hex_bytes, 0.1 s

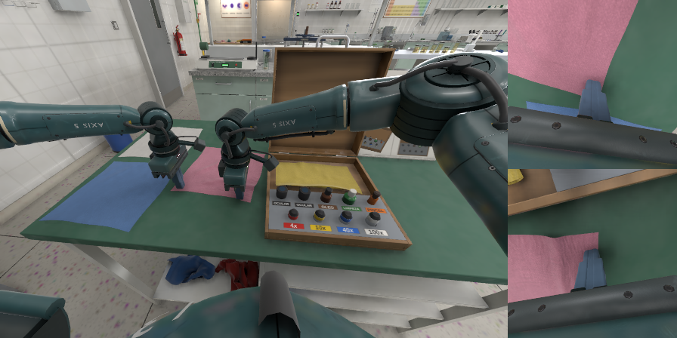R -40 366 322, 0 100 0, -8 0 -100, 0. L -224 366 364, -1 100 -1, -8 -1 -100, 0. Base. Head 6 40. Camera 1181, 0 64 76, 100 0 0

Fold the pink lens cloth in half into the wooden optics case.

7FF7F67E87E28047FCFFD8027FB7EB800800800FFB800800800800800
